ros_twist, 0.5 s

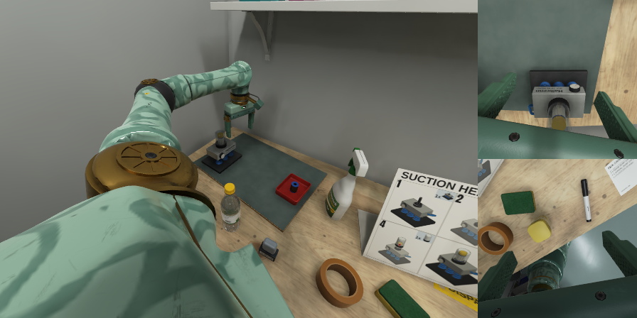R 465 -148 297, 0 0 -100, 9 -100 0, 110. L 367 631 234, 0 0 -100, -99 -16 0, 100. Base. Head 62 41. Camera 69 75 618, 36 67 -65, 88 -47 0

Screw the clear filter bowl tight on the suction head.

finished: true
